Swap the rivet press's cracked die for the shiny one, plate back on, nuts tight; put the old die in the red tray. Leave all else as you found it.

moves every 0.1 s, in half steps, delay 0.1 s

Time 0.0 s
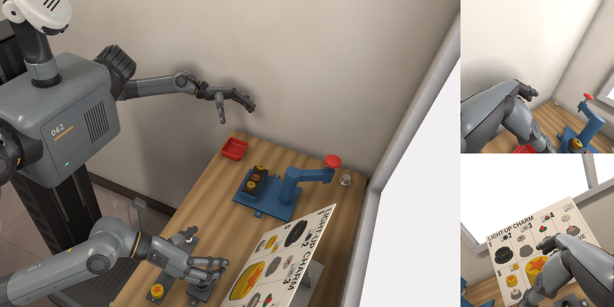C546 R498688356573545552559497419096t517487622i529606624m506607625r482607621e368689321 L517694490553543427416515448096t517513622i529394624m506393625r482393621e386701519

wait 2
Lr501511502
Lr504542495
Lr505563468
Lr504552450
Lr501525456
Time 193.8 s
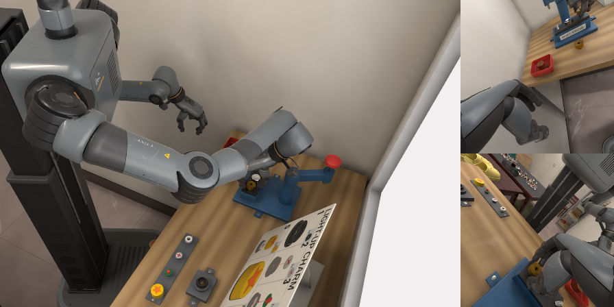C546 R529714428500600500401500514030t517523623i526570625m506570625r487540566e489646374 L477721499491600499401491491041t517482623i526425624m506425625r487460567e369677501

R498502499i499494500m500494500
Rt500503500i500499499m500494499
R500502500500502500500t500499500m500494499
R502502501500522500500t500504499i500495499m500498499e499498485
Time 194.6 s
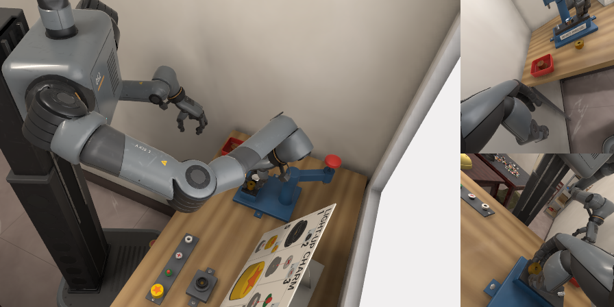C546 R529715429500600499411500546017t516528623i525564625m506561624r487541565e487648366 L477721499491600499401491491041t517482623i526425624m506425625r487460567e369677501

R499500497503620499500t504521493i499487496m500491496r500500497
R499500497502618501500t504523492i499486496m500490496
R496500499502616501500t505524491i499485495m500489495r500500497e432524423
R496500499502612501500e426542444
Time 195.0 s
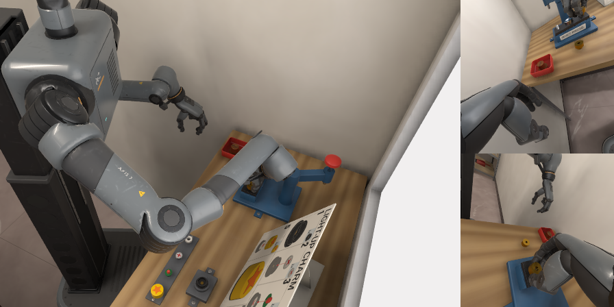C546 R529715428500600499478501597016t516529623i525564625m506561624r487540561e475651345 L477721499491600499401491491041t517482623i526425624m506425625r487460567e369677501

R496500501503608499500r500501497
R496500501501608498500e432566495
R495500502500610500500
R497500503500614500500r500501499
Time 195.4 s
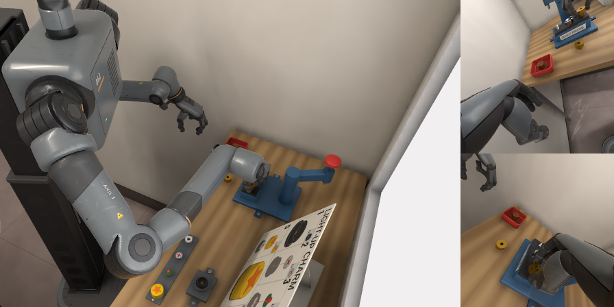C546 R529715428499600500555500583016t516530623i525564625m506561624r487541558e461662338 L477721499491600499401491491041t517482623i526425624m506425625r487460567e369677501

R497500503501618498500
R497498503499622497500
R499500504498622499500
R501500504498622499500e506540623
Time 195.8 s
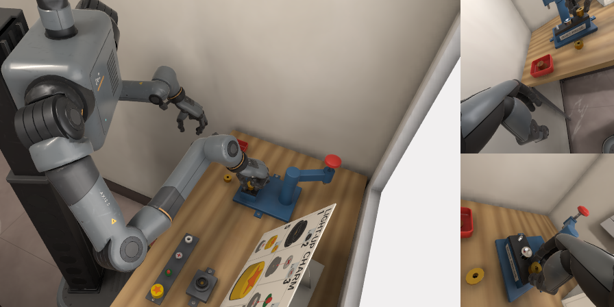C546 R529715428500600501599500512016t516530623i525564625m506561624r487542557e451679352 L477721499491600499401491492041t517482623i526425624m506425625r487460567e369677501

R501498504498622499500e520520624
R501498504498594499500
R501498504497546501500e515498548
hold
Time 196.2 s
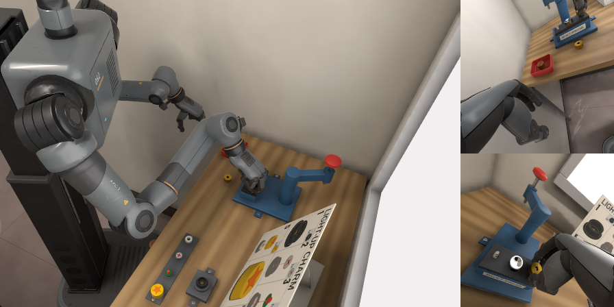C546 R529715428500600501576500436016t516529623i525564625m506561624r487542557e453685376 L477721499491600499401491491041t517482623i526425624m506425625r487460567e369677501

R499498502500502500500
hold
Rt505522493i499486496m500492497r500501499
Rt503511497i499493498m500496498
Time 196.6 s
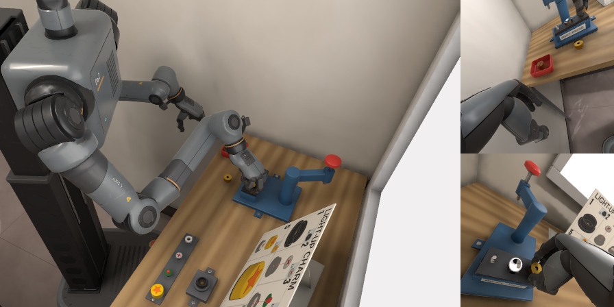C546 R529715428500600500572500431016t516529623i525564625m506561624r487542557e454684377 L477721499491600499401491491041t517482623i526425624m506425625r487460567e369677501

R501496503t499500500i500499500m500499500r500499500
R501492503t500499500i500501500m500501500r500499501
R501490503t500499500i500501500m500501500
R499488504500488500500t500499499i500502499m500502499
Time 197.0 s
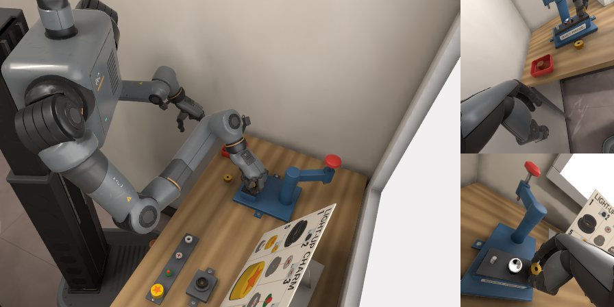C546 R529714428500600500573500431020t516527623i525565625m506563625r487542557e454684377 L477721499491600499401491491041t517482623i526425624m506425625r487460567e369677501

R499488502500466500500t500498499i500503499m500502499
R498492499500436500500t501495500i501506499m500506499r500499503
R498496499498406499500t501496501m500507500r500499505e493482400
R497500497498386499500t501498501i500502500r500499505
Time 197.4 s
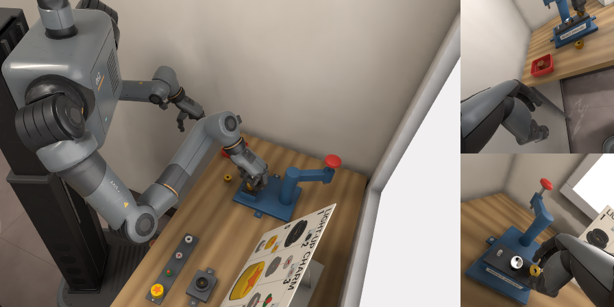C546 R529712429500600500591500459028t516524623i526570624m506568624r487541559e454684370 L477721499491600499401491491041t517482623i526425624m506425625r487460567e369677501

R497500497500380500500m500502501r500500506
R499500497500380500500r500500505e511438396
R501500498500380500500m500499500
R501500498501382503500
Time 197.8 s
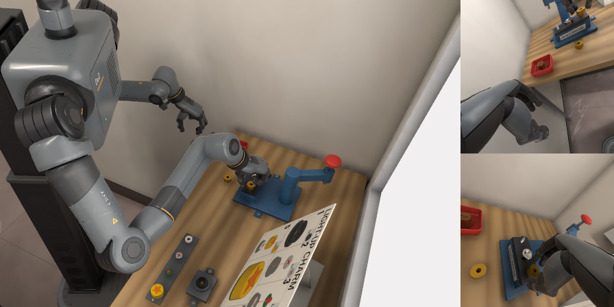C546 R529712429500600499590500544031t517523623i526571624m506571625r487541566e454674347 L477721499491600499401491491041t517482623i526425624m506425625r487460567e369677501

R501498498502390501500
R503498497502394501500
R503500497499396502500e562442511
R503498499501396503500
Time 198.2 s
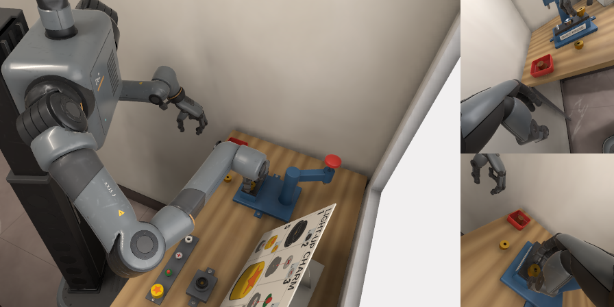C546 R529712428501600499529501596031t517523623i526571624m506571624r487541566e465657337 L477721499491600499401491491041t517482623i526425624m506425625r487460567e369677501

R502498501501390503500
R504498501502382501500
R501498503499378502500
R499500502497378501500
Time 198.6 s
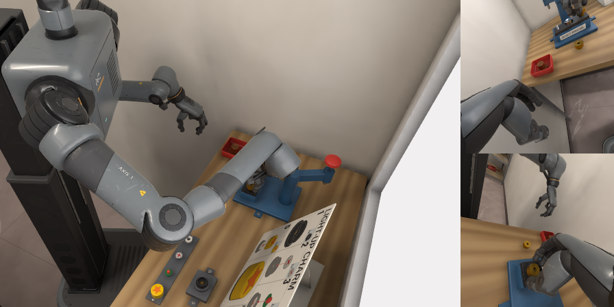C546 R529712428501600500449500586031t517523623i526571624m506571624r487541566e478651348 L477721499491600499401491491041t517482623i526425624m506425625r487460567e369677501

R501506503497378501500
R499512502497384501500
R500508500497424501500
R501502498497470501500
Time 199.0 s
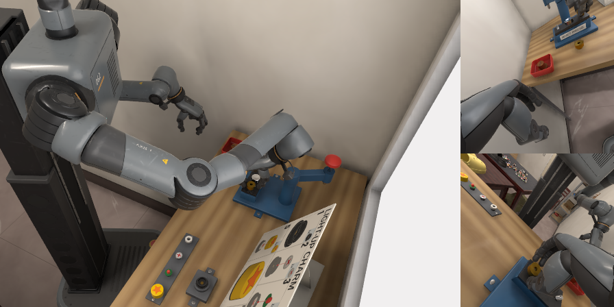C546 R529714429500600501402500520031t517523623i526571624m506571624r487541566e488647371 L477721499491600499401491491041t517482623i526425624m506425625r487460567e369677501

hold
hold
R498500499500500500500
hold
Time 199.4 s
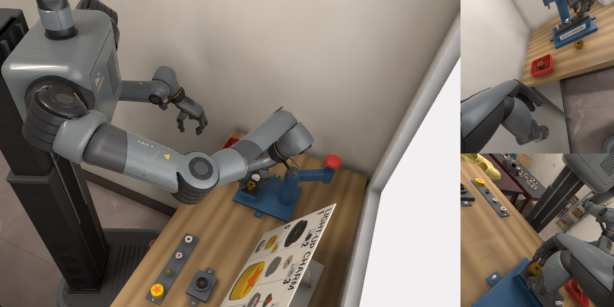C546 R530714428500600500401500514031t517523623i526571624m506571624r487541566e489646374 L477721499491600499401491491041t517482623i526425624m506425625r487460567e369677501

Rt500504500i500496500m500495500
R500502500
R500504500t500504500
R500504500t500504500i500496500m500495500
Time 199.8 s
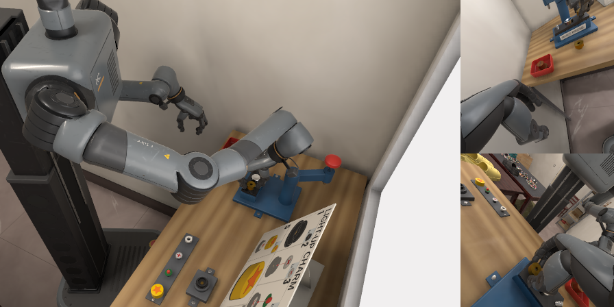C546 R529714428500600500401500514024t517526623i525567624m506567624r487541566e489646374 L477721499491600499401491491041t517482623i526425624m506425625r487460567e369677501

Rm500495500
Rt500498500i500496500m500495500
R500502500500510500500t501507498i500497499m500497498r500500499
R500502500500532500500t502518495i499493498m500493497r500500497e496500475
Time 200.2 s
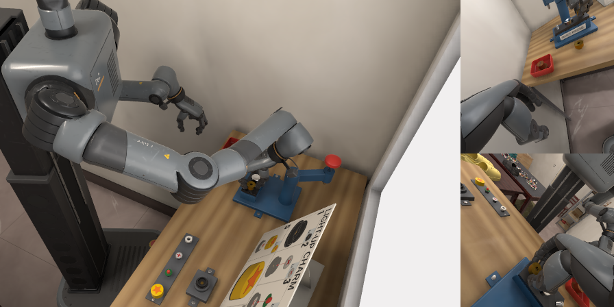C546 R529714428500600500401500514021t517526624i525565625m506563625r487541566e489647374 L477721499491600499401491491041t517482623i526425624m506425625r487460567e369677501

R501500498500560500500t503528490i499489496m500489494
R501500498500590500500m500489495r500500497
R498500499502612501500i499488496m500488495r500500497
R496500499503620499500t503525491e445522392
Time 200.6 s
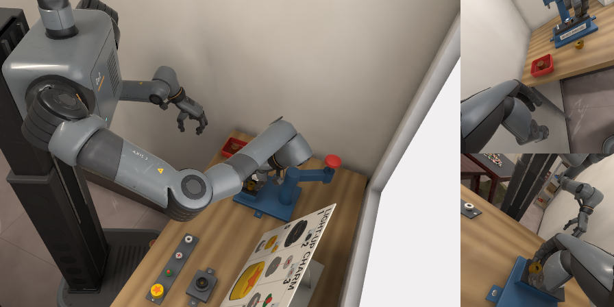C546 R530715428500600499421501562017t517530623i525564624m506563624r487541563e486649364 L477721499491600499401491491041t517482623i526425624m506425625r487460567e369677501

R496500499502620501500r500500497
R498500499502616501500r500500497
R497500501502612501500e428534434
R497500501501608498500r500501497e425550459
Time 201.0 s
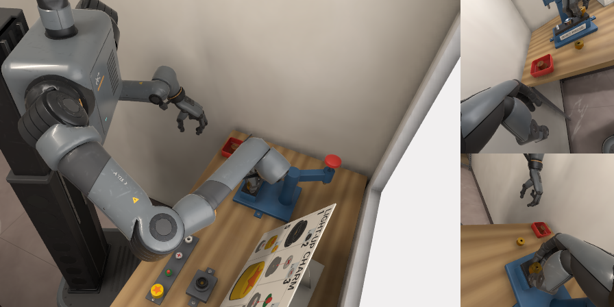C546 R529715428500600499497501600017t516530623i525564624m506563624r487541559e474653344 L477721499491600499401491491041t517482623i526425624m506425625r487460567e369677501

R497500501501606498500
R497500503501608498500
R497500503501614498500
R499500504501618498500
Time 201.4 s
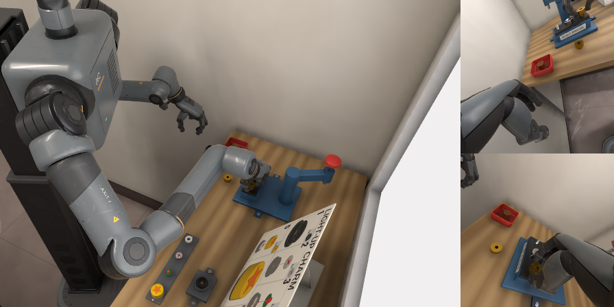C546 R529715428499600500569501572017t516530623i525564624m506564624r487542557e459664339 L477721499491600499401491491041t517482623i526425624m506425625r487460567e369677501

R499500504500620500500
R501500503500622500500
R501500503498622499500
R501500503498622499500e509534624
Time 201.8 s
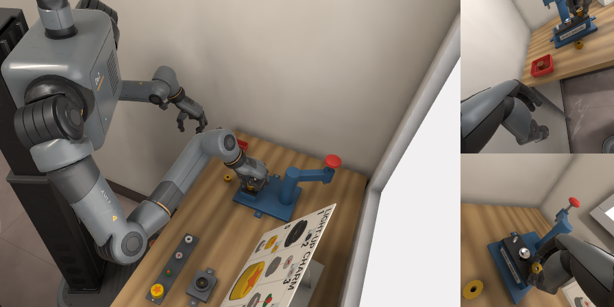C546 R529715429500600502600501492017t516530623i525564624m506563624r487542557e450681356 L477721499491600499401491491041t517482623i526425624m506425625r487460567e369677501

R502500501497616501500e525512615
R500500500497576501500
R499500502496530501500
hold
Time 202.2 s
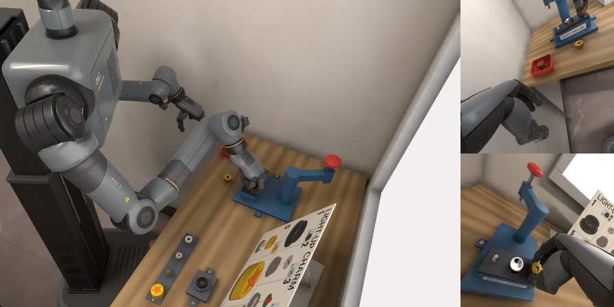C546 R529715429500600501573500432017t516530623i525564624m506564624r487542557e453685377 L477721499491600499401491491041t517482623i526425624m506425625r487460567e369677501

hold
R500498500500500500500t503520493i499490497m500489495r500501499
R500494500t501508498i500496499m500496498r500501500
R500492500t500499500i500501500m500501500r500499500
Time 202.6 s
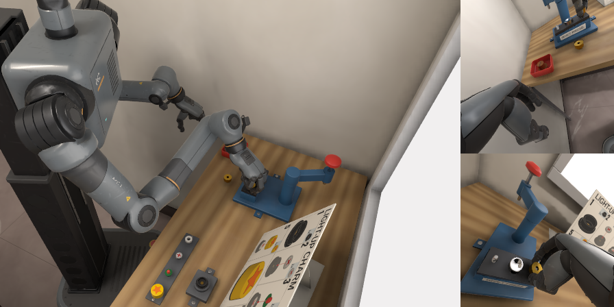C546 R529715429500600500573500431017t516529623i525564624m506564624r486542556e453685378 L477721499491600499401491491041t517482623i526425624m506425625r487460567e369677501

R500488500500496500500t500499500i500501500m500501500r500499501
R500484500500478500500t500499500i500502500m500502500
R498488499500454500500t500499500i500502500m500502500
R498494499500420500500t500496500i500504500m500505500r500500501e494488413
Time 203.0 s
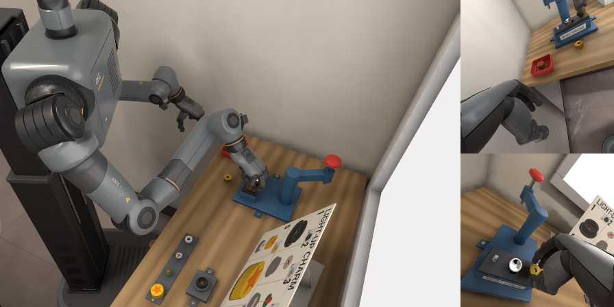C546 R529712429500600500580500440022t516527623i525566624m506566625r487542557e453685377 L477721499491600499401491491041t517482623i526425624m506425625r487460567e369677501

R499498497500394500500r500499505
R497500497500382500500r500499505
R496500499500380500500t501498500i500501500r500499506e505446389
R498500499500380500500i500501500r500500505
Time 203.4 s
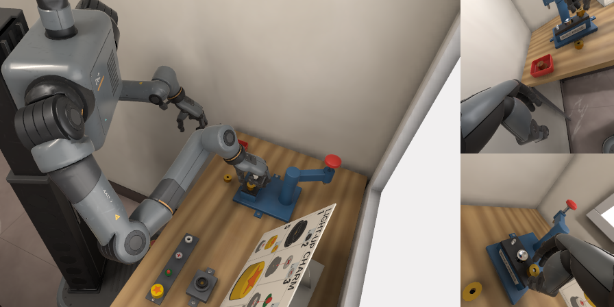C546 R529712429500600500599500513029t516524623i526570624m506570625r487541562e452680356 L477721499491600499401491491041t517482623i526425624m506425625r487460567e369677501

R500500500500380500500
R501498498502386501500
R503498497502392501500r500500501
R505498498502396501500
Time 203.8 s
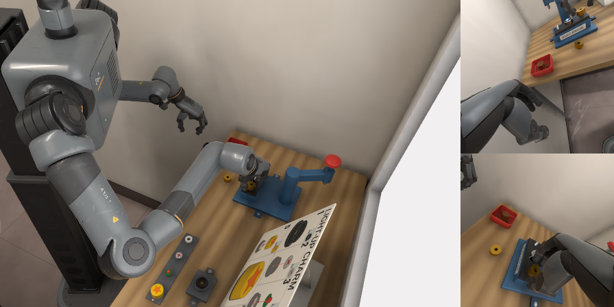C546 R528712428500600499555501583031t517523623i526570624m506571625r487541566e459664339 L477721499491600499401491491041t517482623i526425624m506425625r487460567e369677501

R504498499502396501500e562452522
R504498501501392503500
R502498501499386502500
R502496501499382502500
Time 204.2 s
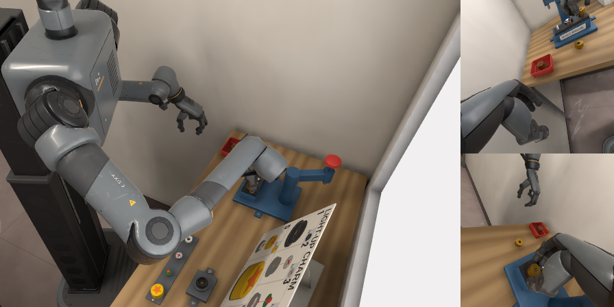C546 R529713428501600499480501598031t517523623i526570624m506571625r487540566e472653342 L477721499491600499401491491041t517482623i526425624m506425625r487460567e369677501

R501498503499378502500
R501502504499378502500
R501510504497378501500
R499510502497400501500
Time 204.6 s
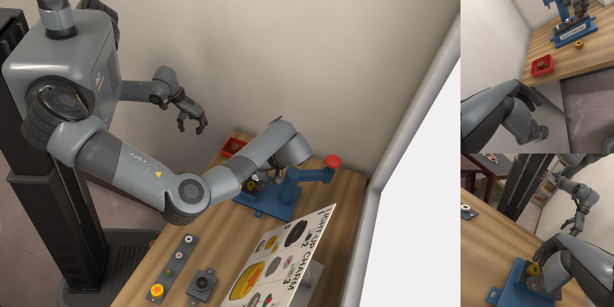C546 R529713428501600501411500546031t517523623i526570624m506571625r487540566e485649362 L477721499491600499401491491041t517482623i526425624m506425625r487460567e369677501

R500504500497448501500
hold
R499500497500498500500
R500500500
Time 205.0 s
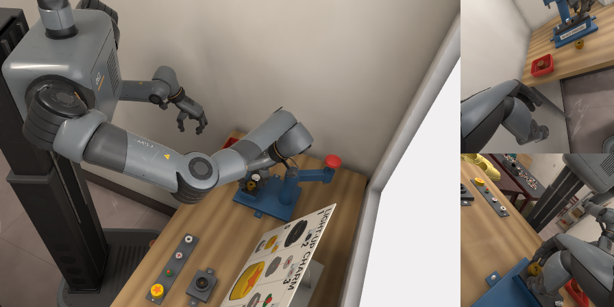C546 R529714428500600500401500514031t517523623i526570624m506571625r487540566e489647374 L477721499491600499401491491041t517482623i526425624m506425625r487460567e369677501

hold
hold
R500502500t500504500i500496500m500495500
hold
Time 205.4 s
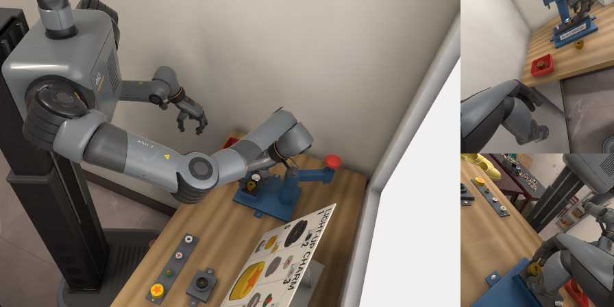C546 R529714429500600500401500514031t517523623i526570624m506570625r487540566e489647374 L477721499491600499401491491041t517482623i526425624m506425625r487460567e369677501

R498504499m500495500
Rt500503500i500496500m500495500
R500502500t500503500i500496500m500495500
R500500500500504500500t500498500m500497500
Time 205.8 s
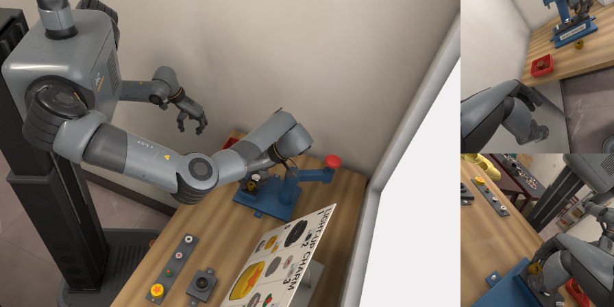C546 R529715428500600500401500514021t517527623i525565624m506564625r487540566e489647375 L477721499491600499401491491041t517482623i526425624m506425625r487460567e369677501

R500500500500522500500t500503500i500499500m500497499
R501500498500546500500t501514496i500495498m500493496r500500498e492504461
R501500498500580500500t502524492i499490496m500489494r500500497
R501500498500606500500t503525491i499487496m500488494
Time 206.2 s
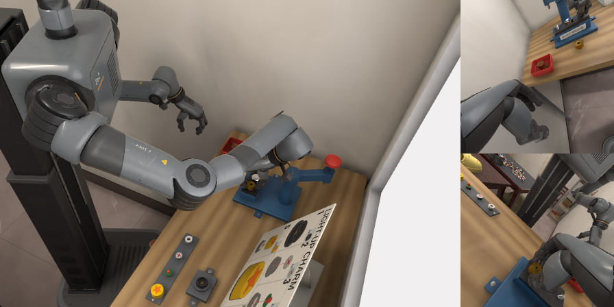C546 R529715428500600500407500537018t517529623i525564624m506562624r487540565e488648371 L477721499491600499401491491041t517482623i526425624m506425625r487460567e369677501

R498500499502618501500i499487496m500487495r500500497
R498500499502620501500r500500497
R496500499502616501500i499487496m500488495e436514405
R496500499503612499500r500500497
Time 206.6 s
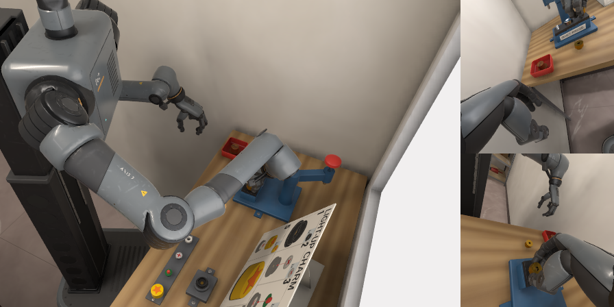C546 R529715428500600499467501594016t517530623i525564624m506562624r487541562e478653351 L477721499491600499401491491041t517482623i526425624m506425625r487460567e369677501

R496500501503608499500e427538447
R496500501502606501500e424562475
R496500501502608501500r500501498
R497500503500610500500
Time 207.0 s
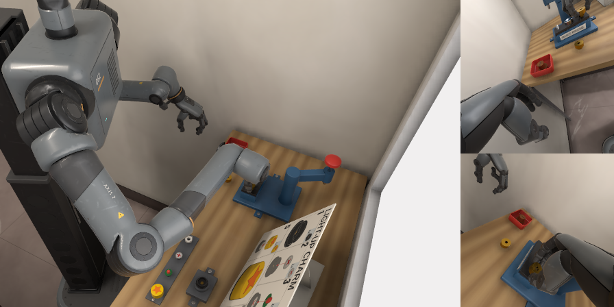C546 R529715428499600500545500589016t516530623i525564624m506562624r487541559e463660339 L477721499491600499401491491041t517482623i526425624m506425625r487460567e369677501

R497500503500614500500
R497500503501620498500r500501498
R499500504499622497500
R499498502498622499500
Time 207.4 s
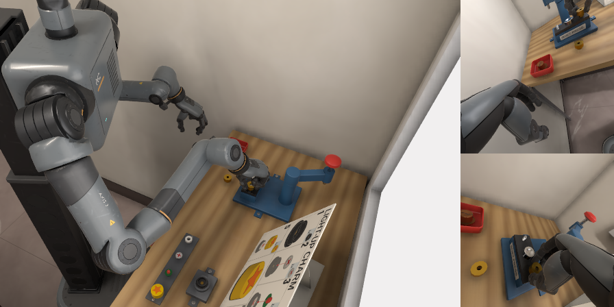C546 R529715428500600501597500525016t516530623i525564624m506562624r487542557e451676348 L477721499491600499401491491041t517482623i526425624m506425625r487460567e369677501

R499500502500622500500
R501500503500622500500e518520623
R499498502497598501500
R499498502497552501500
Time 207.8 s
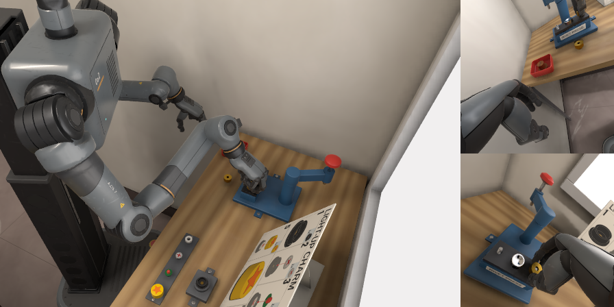C546 R529715429500600501581501442016t516530623i525564624m506562624r486542556e450686372 L477721499491600499401491491041t517482623i526425624m506425625r487460567e369677501

hold
R499498502498502499500
hold
hold
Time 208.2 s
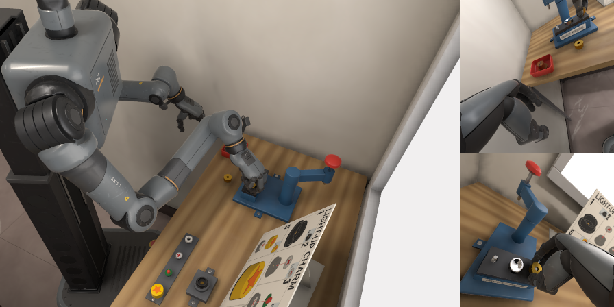C546 R529715429500600500573500431016t516530623i525564624m506562624r486542556e452686380 L477721499491600499401491491041t517482623i526425624m506425625r487460567e369677501

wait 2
Rt503514496i499492498m500492497
R499496502t500502500i500499500m500499500
R499494502t500499500i500501500m500501500
R499488502t500499500i500501500m500501500e506496496
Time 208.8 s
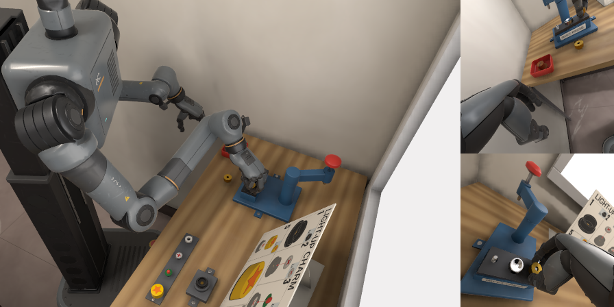C546 R529715429500600500573500431018t516529623i525565625m506563625r486542556e452686380 L477721499491600499401491491041t517482623i526425624m506425625r487460567e369677501

R496468505500494500500t500498499i500502499m500501499e509494493
R490454511500482500500t500498500i500502500m500501499e508494488
R478466520500452500500t500493500i501507500m500508499r500499503e498498463
R469488529500420500500t500492500i501507500m500510500r500498506e489498435
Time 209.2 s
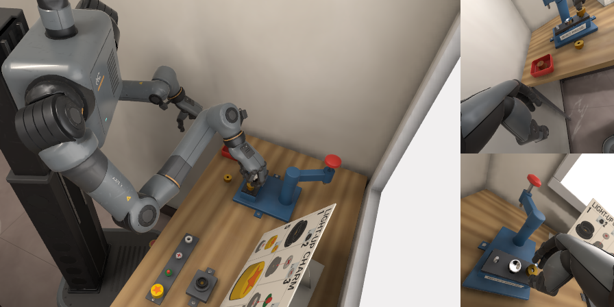C546 R528708431501600500579500439023t516527623i525567624m506565624r486542556e454685378 L477721499491600499401491491041t517482623i526425624m506425625r487460567e369677501

R462502535499406502500t500494500r500498506e485494421
R461506537499404502500i500503500r500499506e491486423
R461510537500404500500r500500505e496480427
R463516538500406500500e500476432
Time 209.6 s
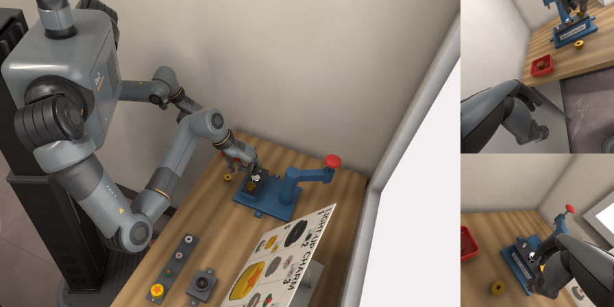C546 R520708438500600500600500503037t516520623i526574624m506575624r487540564e452683364 L477721499491600499401491491041t517482623i526425624m506425625r487460567e369677501

R464532536500418500500t501499501e503478448
R467546535502434501500r500500501
R476542526502454501500
R486530514502472501500
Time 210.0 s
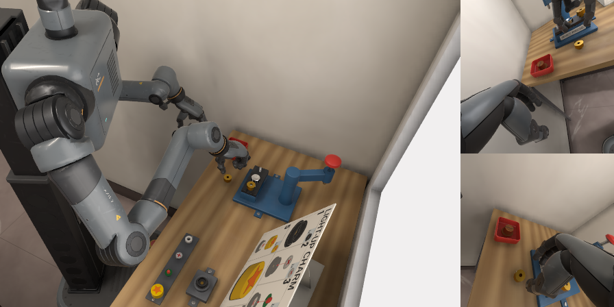C546 R513715446500600500583500555039t517519624i526574624m506575624r487540566e452679353 L477721499491600499401491491041t517482623i526425624m506425625r487460567e369677501

R494516506
hold
hold
R500500500500500500500
R501504498
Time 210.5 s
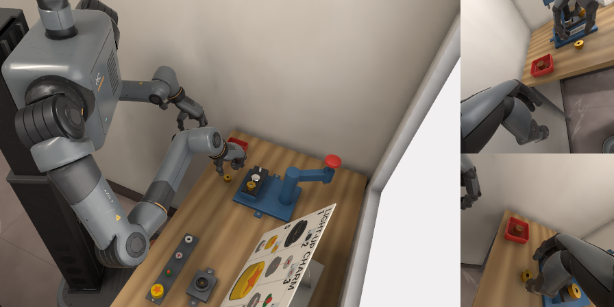C546 R512718447500600500579500562039t517519624i526574624m506575624r487540567e452678351 L477721499491600499401491491041t517482623i526425624m506425625r487460567e369677501

R501520498
R501538496499500502500
R501542496
R501536498
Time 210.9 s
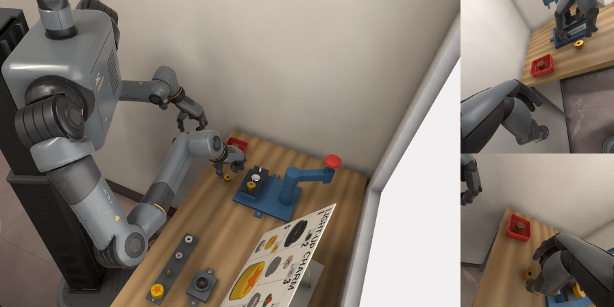C546 R512722447500600500578500562039t517519624i526574624m506575624r487540567e451679352 L477721499491600499401491491041t517482623i526425624m506425625r487460567e369677501

R500526500
R500516500
R498508499
hold
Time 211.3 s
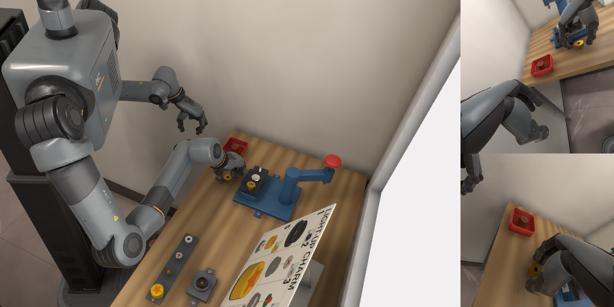C546 R512728447500600500578501562039t517519624i526574624m506575624r487540567e450680352 L477721499491600499401491491041t517482623i526425624m506425625r487460567e369677501

R500500500
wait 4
R501498498
hold
hold
